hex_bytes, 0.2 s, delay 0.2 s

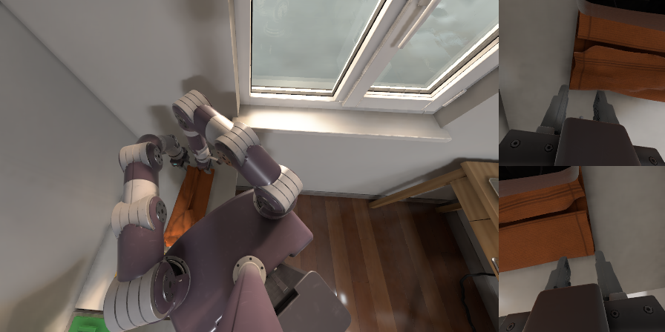R -220 829 397, 1 100 0, 13 0 99, 38. L -355 829 414, -1 100 -1, -14 -1 -99, 38. Base. Camera 891, 0 90 44, 100 0 0

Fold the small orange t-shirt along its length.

8037EE8C28008008009997FF8248B5800800800988800800800
